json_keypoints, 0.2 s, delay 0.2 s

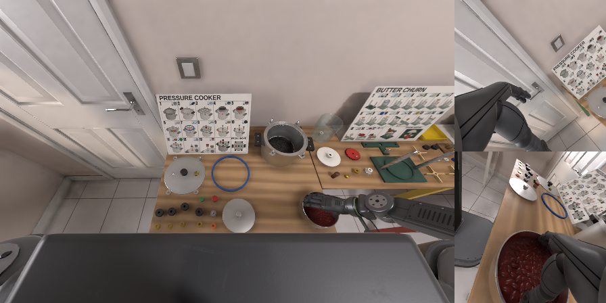R 233 -382 46, -9 -7 -99, 45 89 -11, 81, tips 2 -7 101, 16 110 89, 3 111 91, -11 110 89, -26 105 70. L 304 441 544, 0 0 -100, -100 0 0, 81, tips 13 11 103, 20 -89 104, 5 -90 105, -9 -33 56, -18 -32 51. Base. Head 0 58. Camera 121 -1 695, 53 0 -85, 0 -100 0
{"right": {"points": [244.4, -373.2, 164.9, 210.3, -426.6, 51.2, 255.8, -337.6, 40.3], "thumb": [2.3, -6.7, 101.1], "index": [16.4, 110.2, 89.1], "middle": [3.0, 111.1, 91.4], "ring": [-11.0, 110.4, 88.5], "little": [-25.9, 104.8, 70.3]}, "left": {"points": [304.6, 441.1, 663.9, 254.0, 441.0, 544.0, 354.6, 441.0, 543.7], "thumb": [12.7, 10.6, 103.2], "index": [19.9, -88.9, 104.3], "middle": [5.3, -89.6, 105.2], "ring": [-8.7, -33.3, 55.7], "little": [-18.4, -32.4, 50.5]}, "base": [0.0, 0.0, 0.000], "head": [-0.001, 1.012]}

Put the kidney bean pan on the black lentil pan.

{"right": {"points": [279.2, -357.6, 239.3, 243.4, -409.0, 125.2, 293.8, -322.5, 114.9], "thumb": [13.8, -49.8, 64.4], "index": [20.4, 116.5, 84.4], "middle": [0.6, 127.7, 78.0], "ring": [-13.9, 130.3, 66.1], "little": [-26.1, 105.6, 69.0]}, "left": {"points": [303.4, 441.3, 663.9, 253.0, 441.3, 544.0, 353.6, 441.2, 543.8], "thumb": [12.7, 10.4, 103.3], "index": [19.9, -89.0, 104.3], "middle": [5.4, -89.6, 105.2], "ring": [-8.7, -33.4, 56.2], "little": [-18.1, -32.3, 50.6]}, "base": [0.0, -0.1, 0.000]}
